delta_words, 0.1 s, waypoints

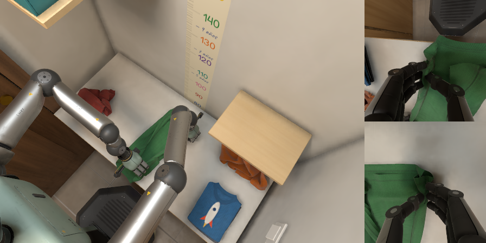R 45 1145 363, 5 100 4, 79 -2 -62, 3, tips 0 -11 145, 23 10 146, 0 10 147, -23 9 147. L -186 1112 180, 28 93 -23, -73 36 58, 2, tips 0 8 143, 23 -6 145, 0 -11 147, -23 -7 145. Base. Camera 1176, 1 94 35, 100 -1 0

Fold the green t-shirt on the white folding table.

R left 2 down 1 away 2 tipaway 0 close 1t500501500i500500500m500499500r500499499 L left 11 down 13 away 8 tipnear 3 tipright 4 close 1t500495498i500501500m500506498r500500500 B500500500
